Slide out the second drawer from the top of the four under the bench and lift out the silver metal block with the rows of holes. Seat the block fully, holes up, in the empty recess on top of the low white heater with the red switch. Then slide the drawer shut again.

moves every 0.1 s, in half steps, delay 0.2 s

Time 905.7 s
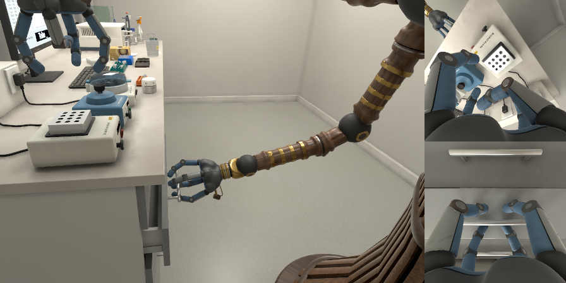C526 R467653463404523484496431428049t500466679i535500679m500535679r462499680e632599484 L419536409499600502520502402015t500466622i560500679m500431679r440500678e515475450

R465496491
R471494493r501502500
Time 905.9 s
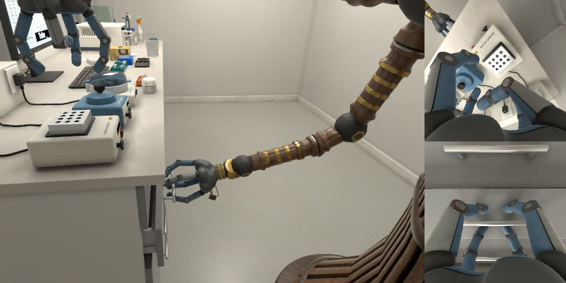C526 R463653463404522484496431428049t500466679i535500679m500535679r462499680e627598482 L419536409499600502520502402015t500465622i560500679m500431679r440500678e515475450

R480496494r501502500
R490496498r502500499
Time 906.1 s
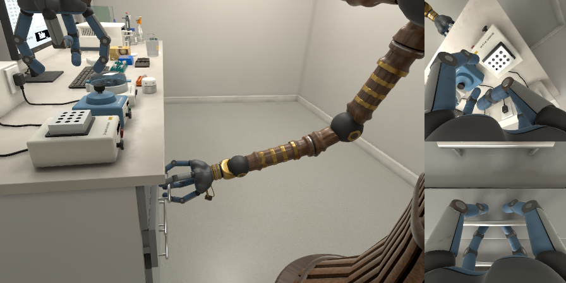C526 R459653462404523484496431428049t500466679i535500679m500535679r462500680e623598481 L419536409499600502520502402015t500466622i560500679m500431679r440500678e515475450

Rr503499499
L504496500
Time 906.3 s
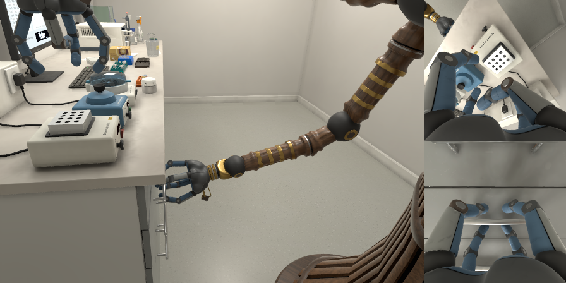C526 R456653461404523484496431428049t500466679i535500679m500535679r462501680e620597481 L419536409499600502520502402015t500466622i560500679m500431679r440500678e515475450

hold
L502498499
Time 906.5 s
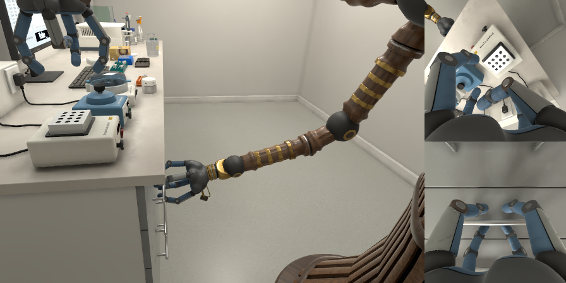C526 R456653461404523484496431428049t500466679i535500679m500535679r464501680e620597481 L419536409500600502520502402015t500465622i560500679m500431679r440500678e515475450

hold
hold
